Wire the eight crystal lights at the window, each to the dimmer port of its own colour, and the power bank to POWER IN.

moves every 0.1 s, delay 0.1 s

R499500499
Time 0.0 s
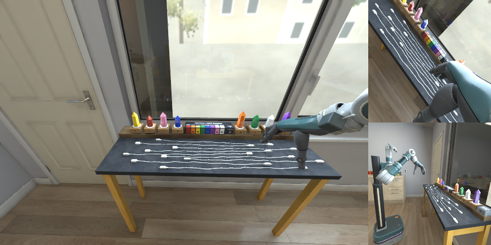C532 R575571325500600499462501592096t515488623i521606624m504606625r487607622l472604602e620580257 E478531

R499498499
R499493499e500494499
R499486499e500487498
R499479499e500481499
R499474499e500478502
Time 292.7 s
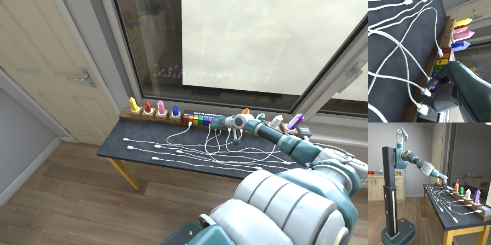C549 R548657380510587548402500520005t516532624i516558626m506545563r490543556l478542551e605591286 E465548

R500499504500500500500
hold
hold
R501499504502501506500
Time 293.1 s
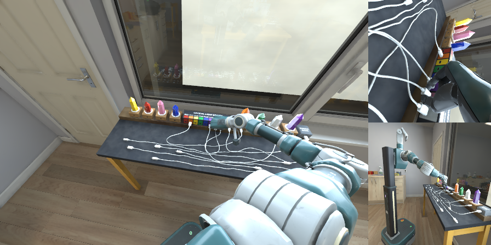C549 R548657380509588547402500520005t516532625i516558626m506545563r490543556l478542551e604590286 E465548

R502499504503501510500
R503499504503501509500
R501499504502500503500
R499499505500500495500
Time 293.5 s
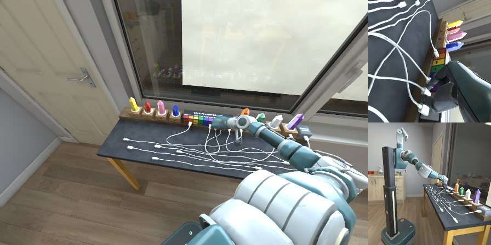C549 R548657380501587549403489520005t516532624i516558626m506545563r490543556l478542551e603596282 E465548

R498499505499500489500t498517495
R498499505499500487500e504472524
R498500505499499488500
R498499504499499492500
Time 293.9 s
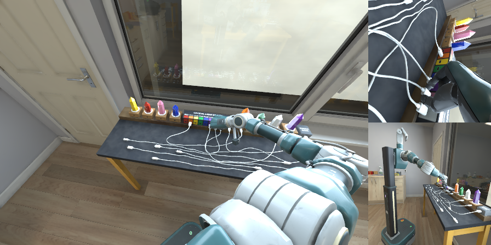C549 R548657380515587547402506520005t516531625i516558625m506545563r490543556l478542551e605586289 E465548

R499499504500500497500
R501499503502501505500
R503499503503501511500
R504499503503501510500
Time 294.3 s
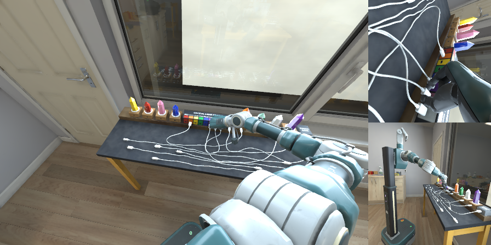C549 R548657380510587547402500520005t516531625i516558625m506545563r490543556l478542551e605588287 E465548

hold
hold
hold
R500499505t499527489i505474488m500500501r500500501l501500501
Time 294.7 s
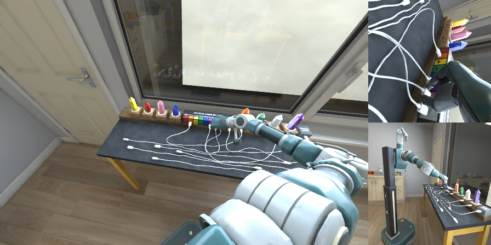C549 R548657380506587548402496520005t515531625i516558625m506545563r490543556l478542551e605590286 E465548

R500499506501499500500t502538481i508464479
R501499507501498500500t502539480i508463478l501500500
R501499508501498500500m500500499r500500499
Rt502538481
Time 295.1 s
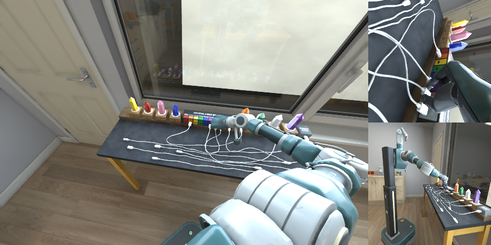C549 R548657381505587548402496518004t516533624i516558625m506545563r490543557l478542551e604591286 E465548

hold
hold
R500499504t500520493i504479492
R499500501t499500500i500499500
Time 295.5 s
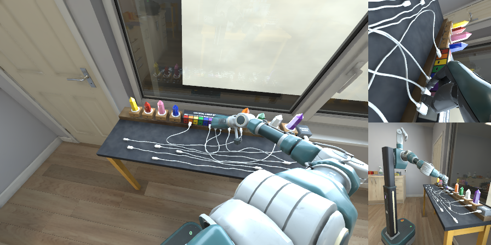C549 R548657381505587548402496518004t516533624i518558626m506545563r490543556l478542551e604591286 E465548

R498501498t499499500i499501500
R497501495t499499499i497501499
R497501491500500499500t500499499i499501499
R496501487500499498500t500498500i499502500
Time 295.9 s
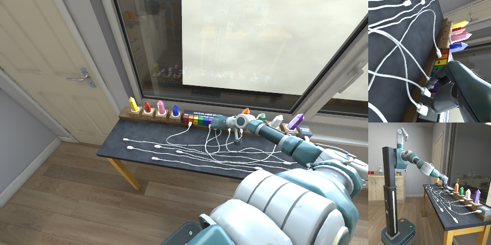C549 R548657379506587549402496518007t515530624i517560625m506545563r490543556l478542551e605590284 E465548

R496502485t500497500i498505500m500499504r500500503l500499503
R497500488500498498500r500499504
R498500492500499498500t500499500m500499508r500498507l501497504
Rt500501500m500500505l501499504
